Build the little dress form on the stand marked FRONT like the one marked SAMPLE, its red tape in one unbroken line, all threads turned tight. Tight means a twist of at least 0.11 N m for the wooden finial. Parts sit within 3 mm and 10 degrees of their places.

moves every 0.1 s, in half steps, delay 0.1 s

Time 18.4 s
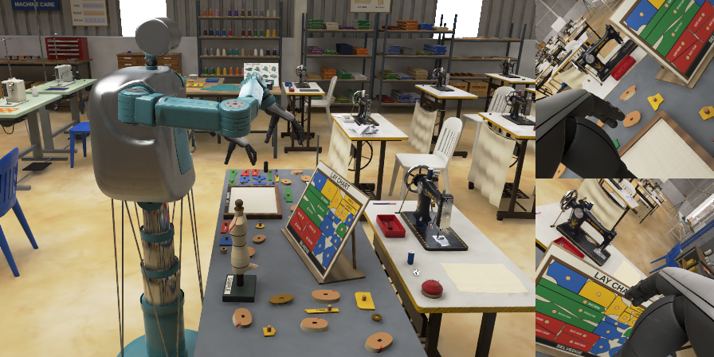C519 R514607656500600500600500497096t515488623i521606624m504606625e476573586 L470654738500600500400500503096t515512623i521394624m504394625e381618769

hold
L502498507
L504494517
L510490537
L516490558
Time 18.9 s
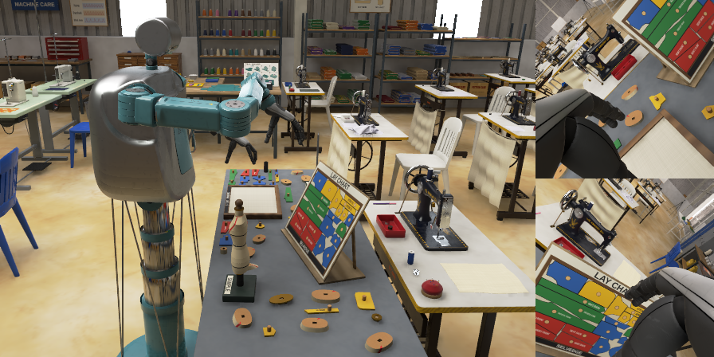C519 R514607656500600500600500497096t515488623i521606624m504606625e476573586 L471653741500600500400500503096t515512623i521394624m504394625e381617770

L520492575
L521492581
L517492567
L512494544
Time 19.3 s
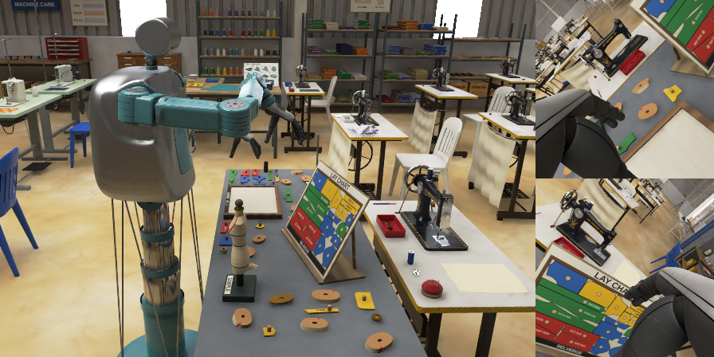C519 R514607657500600500600500497096t515488623i521606624m504606625e476573586 L475651756500600500400500503096t515512623i521394624m504394625e381611775

L506496524
hold
hold
L500500500
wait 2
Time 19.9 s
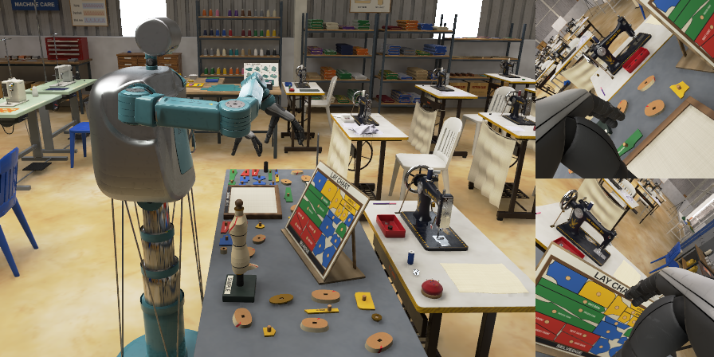C519 R514607656500600500600500497096t515488623i521606624m504606625e476573586 L476650761500600500400500503096t515512623i521394624m504394625e382609777

R500498500e502504501 Le502506501
Re502506501 Le502510504
Re503508503 Le503512505
Re503508503 L500498500e503512505
Re503510503 Le503516505
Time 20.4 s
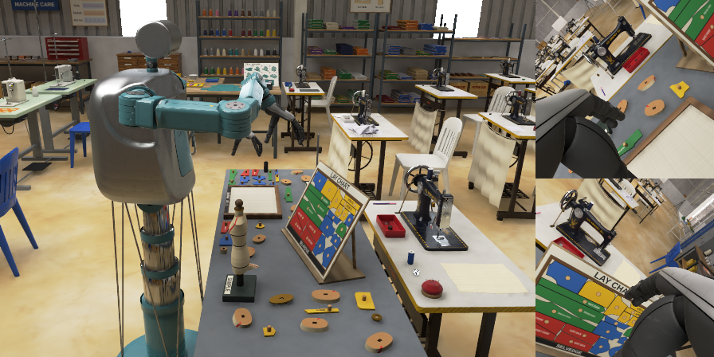C519 R514607656500600500600500497096t515488623i521606624m504606625e476574586 L476650761500600500400500503096t515512623i521394624m504394625e382611777

Re505512504 Le505518507
Re505514504 Le506522508
R500498500e505514504 Le508524506
Re506516505 Le508526506
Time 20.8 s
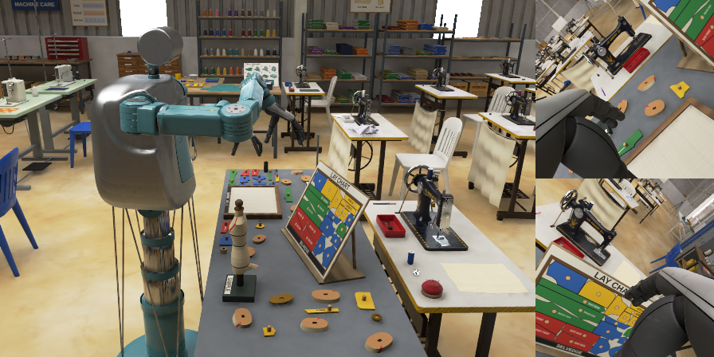C519 R514607656500600500600500497096t515488623i521606624m504606625e477576587 L476650761500600500400500503096t515512623i521394624m504394625e383615778

Re506518505 L500498500e509526508
Re506518505 Le511528509
Re508518506 Le513530509
Re508520506 Le513532509
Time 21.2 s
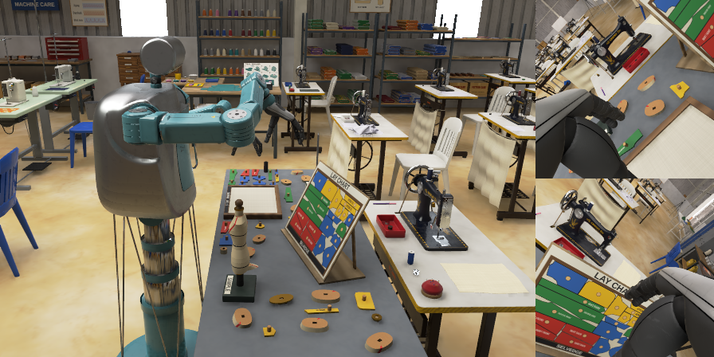C519 R514607656500600500600500497096t515488623i521606624m504606625e479580588 L476650761500600500400500503096t515512623i521394624m504394625e385621780

Re506518508 Le515532507
Re506518508 Le515530507
Re506516508 Le516528509
Re506518508 Le516530509
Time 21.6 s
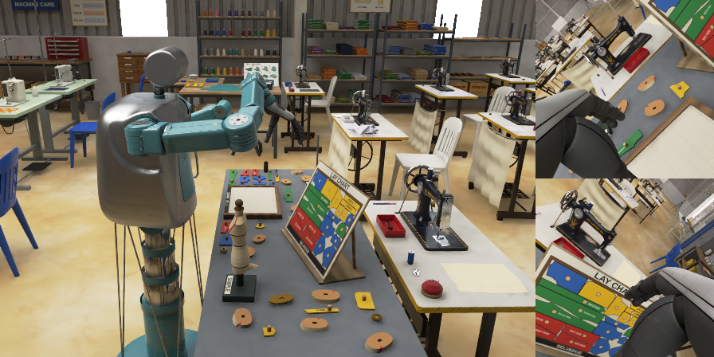C519 R514607657500600500600500497096t515488623i521606624m504606625e480584589 L476650761500600500400500503096t515512623i521394624m504394625e387627781

Re506518508 Le518530510
Re506518508 Le521532510
Re508518509 Le522532508
Re505518510 Le521528510
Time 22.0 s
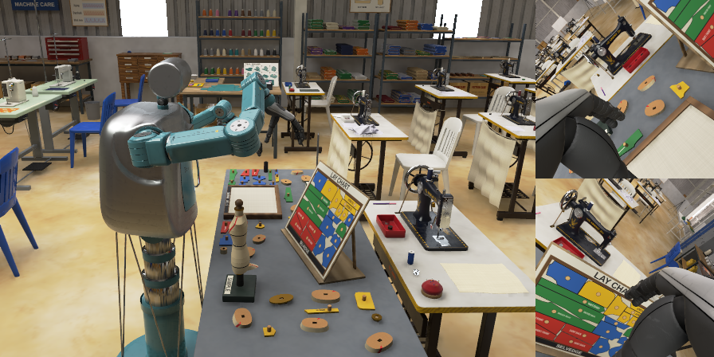C519 R514607656500600500600500497096t515488623i521606624m504606625e482588590 L476650761500600500400500503096t515512623i521394624m504394625e391634783

Re505518510 Le521528510
Re505516510 Le523528509
Re505516510 Le523528509
Re505512507 L500502500e523526509
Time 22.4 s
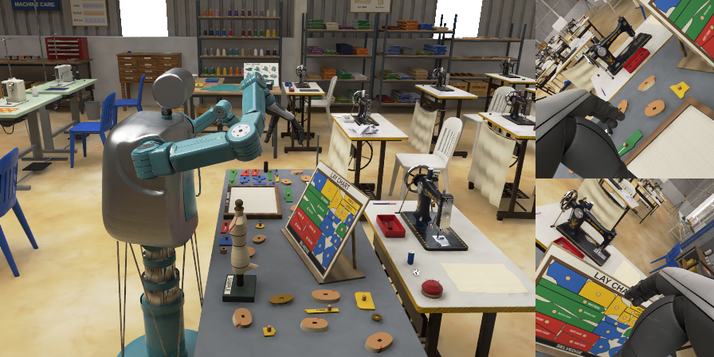C519 R514607656500600500600500497096t515488623i521606624m504606625e483592592 L476650761500600500400500503096t515512623i521394624m504394625e396640785

Re502508504 Le523526509
Re502506504 Le523524509
R500502500e500506503 Le522518508
Re499504502 L500502500e516514506
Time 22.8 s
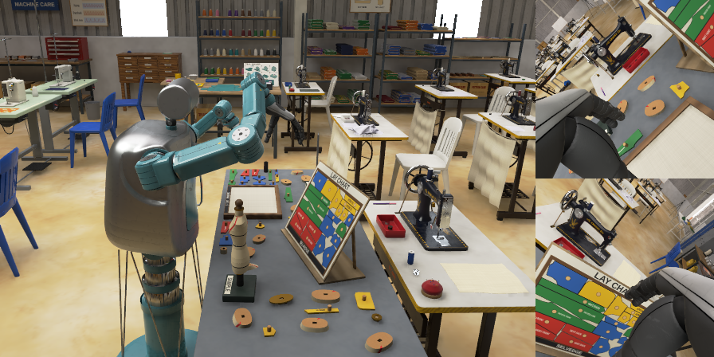C519 R514607656500600500600500497096t515488623i521606624m504606625e483594593 L476650761500600500400500503096t515512623i521394624m504394625e401646787

Re499502502 Le515512504
hold
Re500504500 Le509506502
R500502500
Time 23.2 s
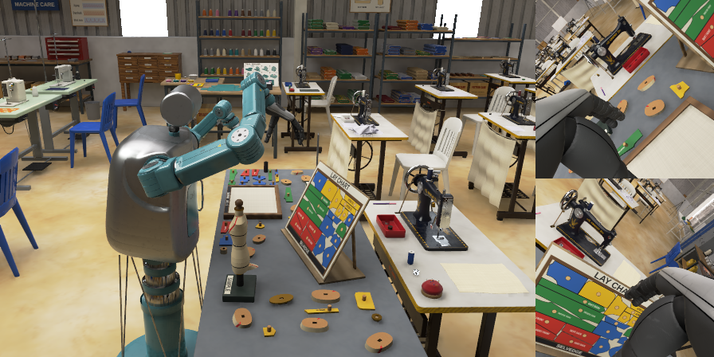C519 R514607656500600500600500497096t515488623i521606624m504606625e483595594 L476650761500600500400500503096t515512623i521394624m504394625e404649788

hold
hold
hold
hold
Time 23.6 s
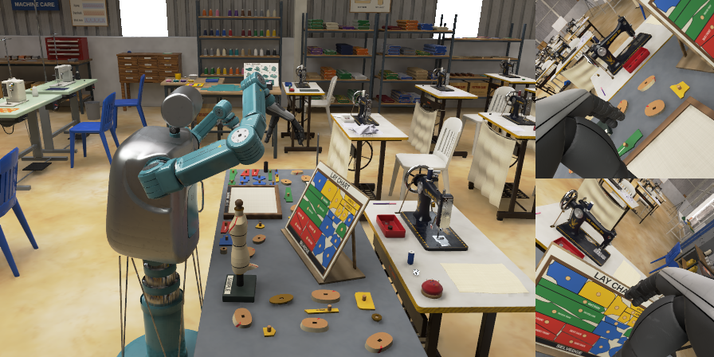C519 R514607656500600500600500497096t515488623i521606624m504606625e483595594 L476650761500600500400500503096t515512623i521394624m504394625e404649788

hold
Lm500501500
Li498500500m500515500
Li496500500m500547485
Li495500500m501555465
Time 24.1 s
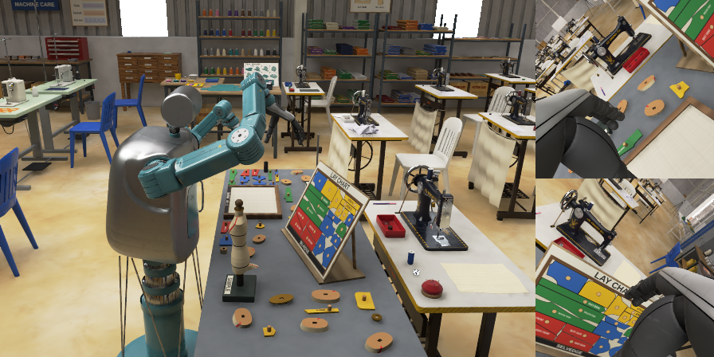C519 R514607656500600500600500497096t515488623i521606624m504606625e483595594 L476650761500600500400500503096t515512623i520394624m504404625e404649788

Lm502541453
Li498500500m502517465
hold
Lm500501495
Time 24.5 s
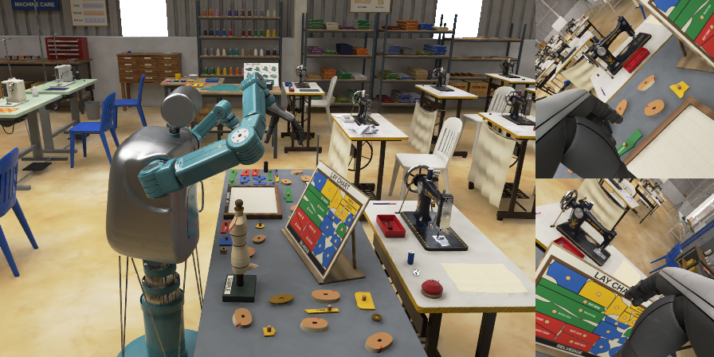C519 R514607656500600500600500497096t515488623i521606624m504606625e483595594 L476650761500600500400500503071t515512623i516396624m506455580e404649788

hold
L503502505t500495501i500505501m500500499
L508504515t500489501i500511501
L516510534497494500500t500488501i500512501
L525520558494486500500t500487500i500513500
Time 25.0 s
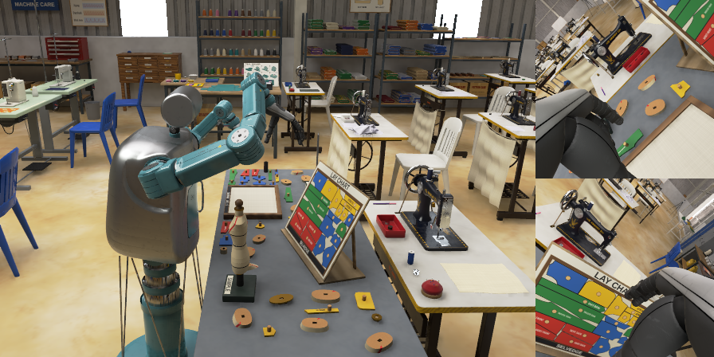C519 R514607656500600500600500497096t515488623i521606624m504606625e483595594 L477651762500600500400500503063t515507624i516401625m506456574e404649788

L533528575490478499500t500488500i500513500
L538534585486470498500t500487500i500513500
L538536588483464496500t500487500i500513500
L540536586482458493500t500489500i500505500
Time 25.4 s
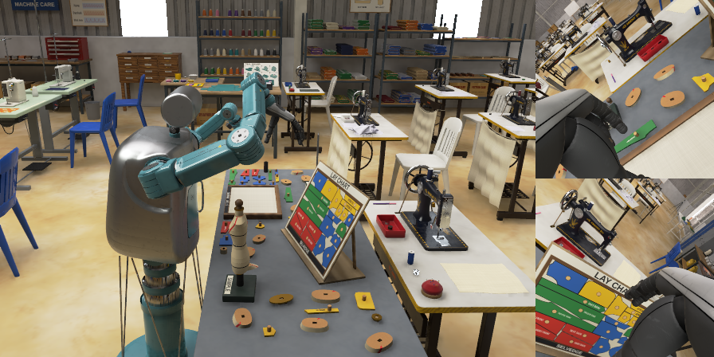C519 R514607656500600500600500497096t515488623i521606624m504606625e483595594 L484656776500600492401500488039t515491624i516418625m506456574e403651787

L539536583482456493500t500492500i500505500
L538536582482454490500t500498500
L536536581482452487500t500498500e501506498
L536536578482452487500t500498500i500504500
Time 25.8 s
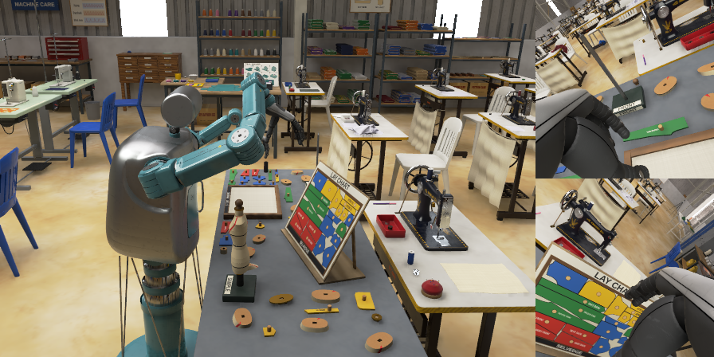C519 R514607656500600500600500497096t515488623i521606624m504606625e483595594 L492663794509598480409500459024t515480624i516426625m506456574e403653786

L535536577483452486500t500499500i499501500
L535534577485452484500t500497499i500503499
L535536577486452483500t499500500i500499500
L536538578488454480500t500501500
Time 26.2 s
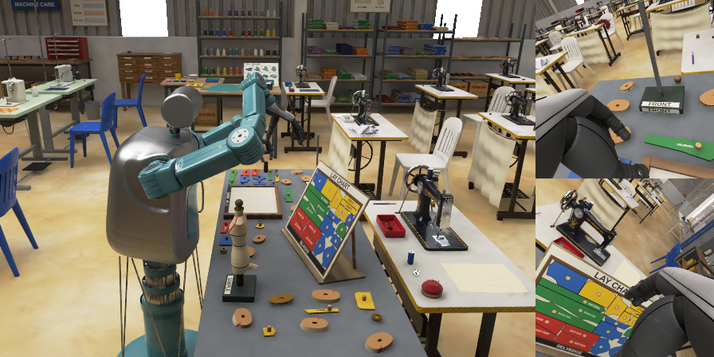C519 R514607656500600500600500497096t515488623i521606624m504606625e483595594 L500671810526593473428500430021t515479624i515428625m506456574e405654786

L535540579490456481500
L534542581491456482500
L532546577494462482500e527502502
L530550567497470485500
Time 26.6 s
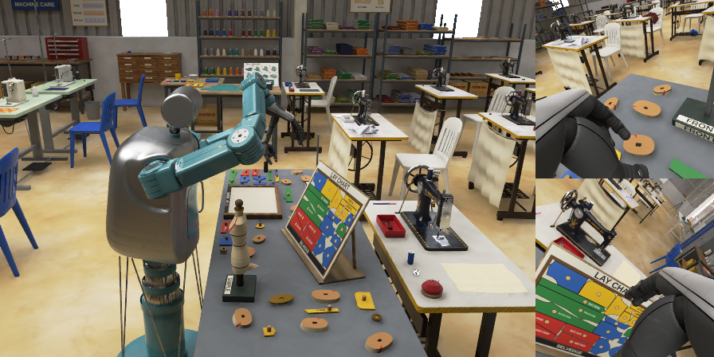C519 R514607656500600500600500497096t515488623i521606624m504606625e483595594 L508679827545586477454500411022t515479624i516427625m506456574e410656786

L521546549498478490500
L512534529500488494500
L507520511
L503510503
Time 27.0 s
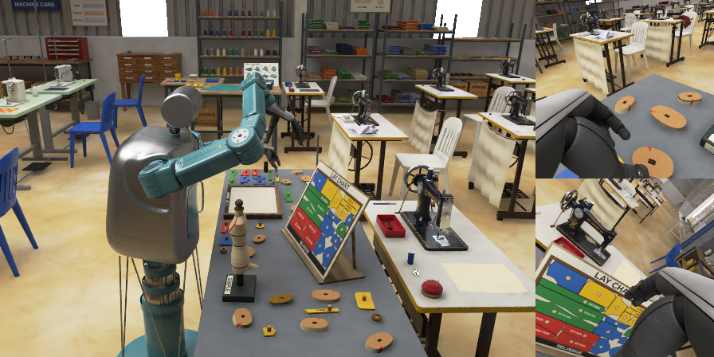C519 R514607657500600500600500497096t515488623i521606624m504606625e483595594 L513689837554582483469501405023t515479624i516427625m506456574e415657786

hold
hold
hold
B499504501
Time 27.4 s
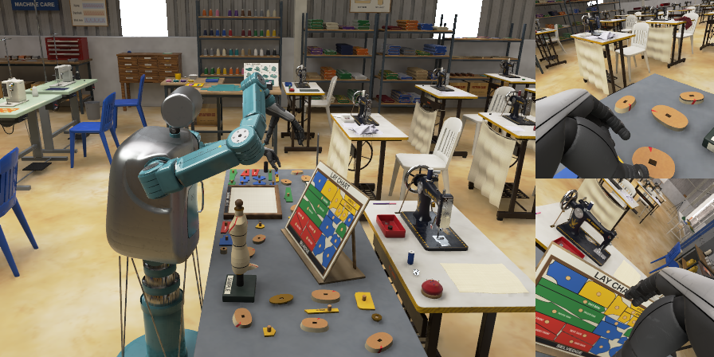C519 R514607656500600500600500497096t515488623i521606624m504606625e483595594 L513690838555582484469502405023t515479624i516427625m506456574e416657786

B496514503
B493528505
L498504506 B489541508
B487550510
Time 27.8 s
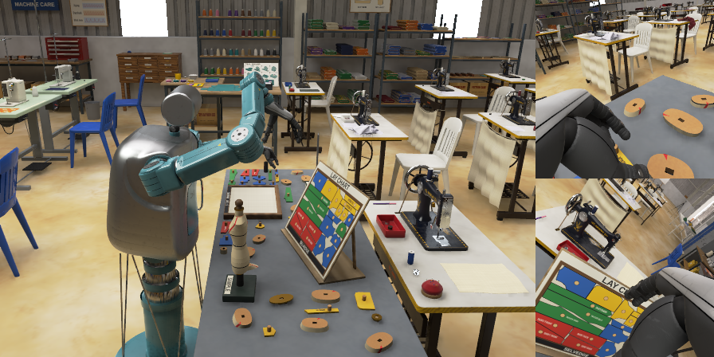C519 R512607665500600500600500498096t515488623i521606624m504606625e483595600 L510690847555582485470502405023t515479624i516427625m506456574e413657792

B485555510
B485555510
B487551510
B489542508
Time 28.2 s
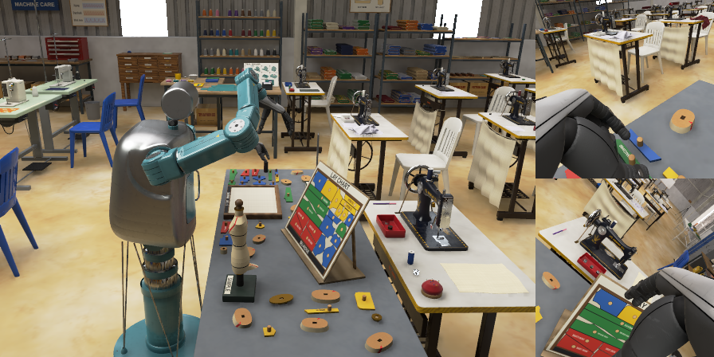C519 R506607694500600500600500501096t515488623i521606624m504606625e479595626 L497690875556582486473502404023t515479624i516427625m506456574e403657816

R503500497 B492529506
B496514503
hold
hold
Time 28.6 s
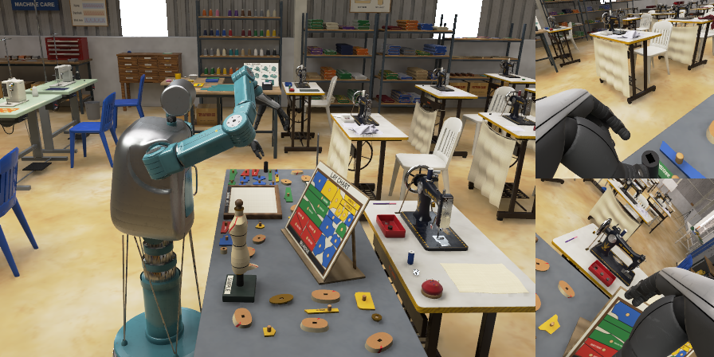C519 R502607707500600500600500503096t515488623i521606624m504606625e476595642 L491690888556582487475501403023t515479624i516427625m506456574e397657830

hold
hold
hold
hold
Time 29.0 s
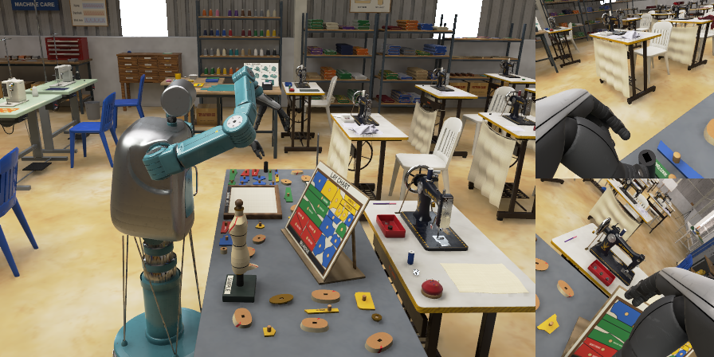C519 R503607706500600500600500503096t515488623i521606624m504606625e476595641 L492690887556582487475502403023t515479624i516427625m506456574e397657829

hold
L506504500
L511508499
L517516499
L520524498
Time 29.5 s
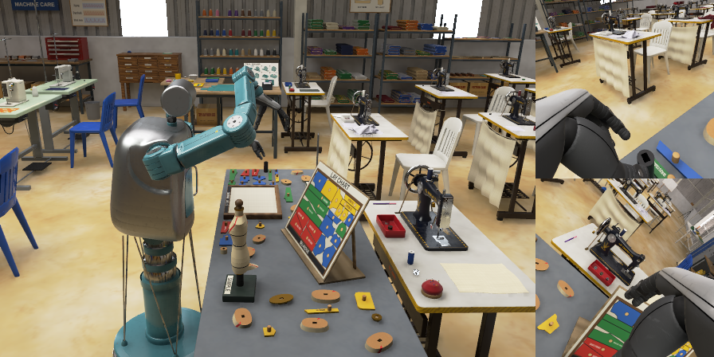C519 R503607706500600500600500503096t515488623i521606624m504606625e476595642 L493691887556582487475502403023t515479624i516427625m506456574e398657830

L520534498
L517540499
L508542499
L503538500
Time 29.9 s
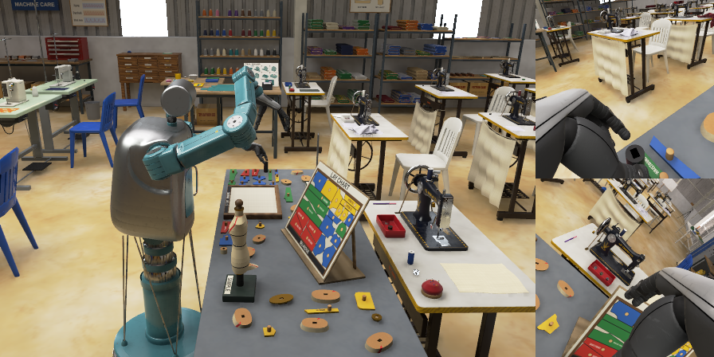C519 R503607706500600500600500503096t515488623i521606624m504606625e476595642 L497697886556582487474502403023t515479624i516427625m506456574e402659829

L500530500
L500520500
L500512500
L500504500
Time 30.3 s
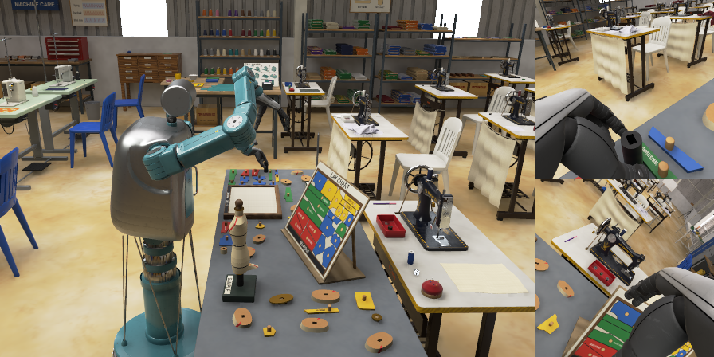C519 R503607706500600500600500503096t515488623i521606624m504606625e476595642 L497704886556582487474502403023t515479624i516427625m506456574e404662828

hold
Lt500497500i500502500
Lt500495500i500504500
hold
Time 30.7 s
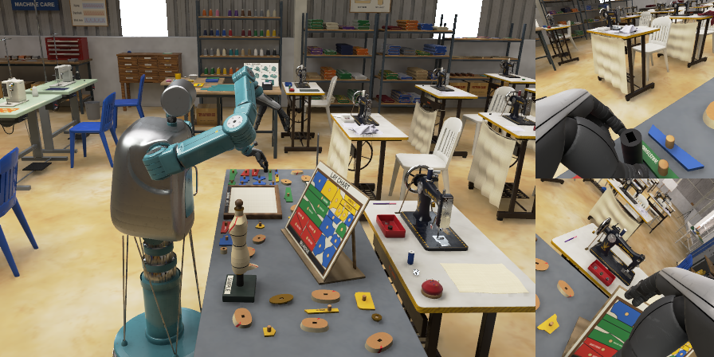C519 R503607706500600500600500503096t515488623i521606624m504606625e476595642 L497704886556582487475502403021t515478624i516428625m506456574e404662828

Lt500496500i500504500
Lt500496500i500504500
Li500504500
Lt500496500i500505500
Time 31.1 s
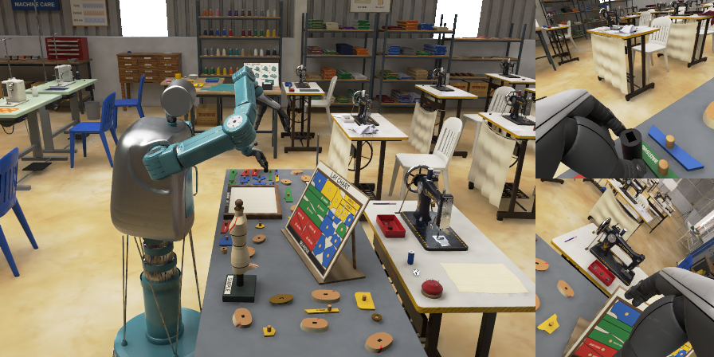C519 R503607706500600500600500503096t515488623i521606624m504606625e476595642 L497704886556582487475502403013t515473624i516433625m506456574e404662828

Lt500496500i500505500
Lt499500500i499500500
Lt500496499i500504499m500500499
Lt501492497i501509497m500500497
Lt501489497i502512497
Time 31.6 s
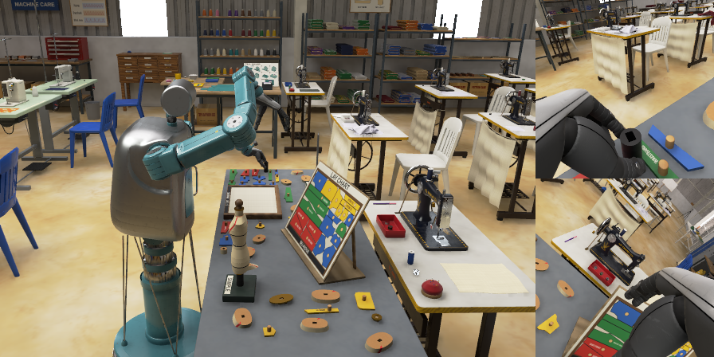C519 R503607706500600500600500503096t515488623i521606624m504606625e476595642 L497704886556582487475502403011t515471624i515435626m506456574e404662828

Lm500500497
Lt501489497m500500497
Lm500500497
Lm500500497
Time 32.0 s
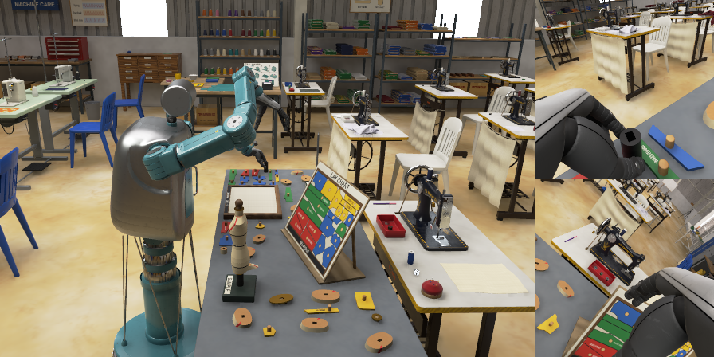C519 R503607706500600500600500503096t515488623i521606624m504606625e476595642 L497704886556582487475502403009t515471624i516437625m506456570e404662828

hold
L500498500m500500497
L500490500
L501476498m500500497
L506456492
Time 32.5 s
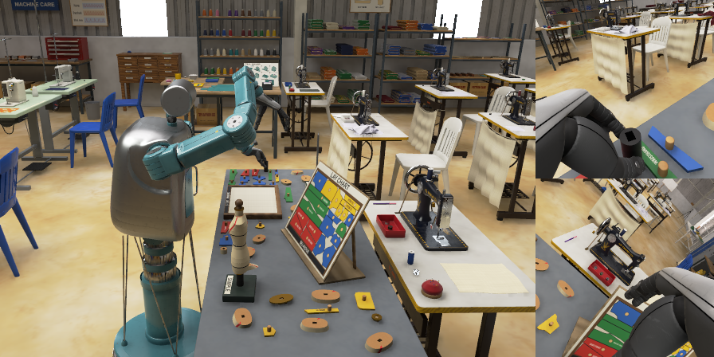C519 R503607706500600500600500503096t515488623i521606624m504606625e476595642 L497703886556582487475502403009t515470624i516436626m506456566e404662828

L514436483
L526422470m500499498
L536418455500498500500e507470514
L547418445500496500500
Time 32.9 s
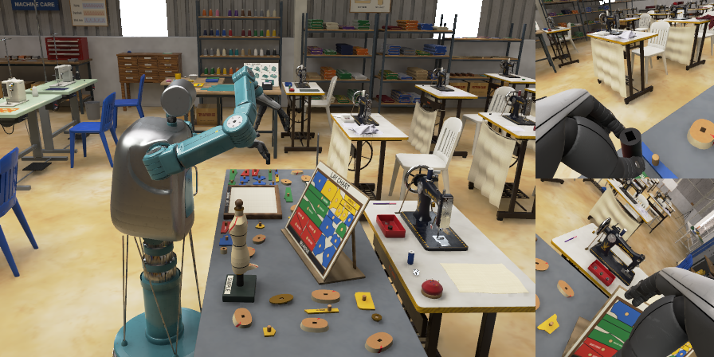C519 R503607706500600500600500503096t515488623i521606624m504606625e476595642 L501689881556582487475502403009t515470624i516436626m506455563e403658829

L552424439500494500500
L556430434500494500500
L556432434500494500500
L554436433499494502500
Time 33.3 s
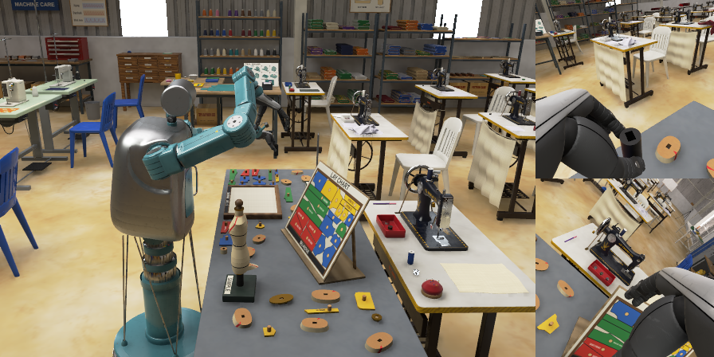C519 R503607706500600500600500503096t515488623i521606624m504606625e476595642 L513673868556582490479502402009t515470624i516436626m506455562e409652832

L553438435497492500500
L553440435498492499500
L554438433500492500500
L556436434500492500500
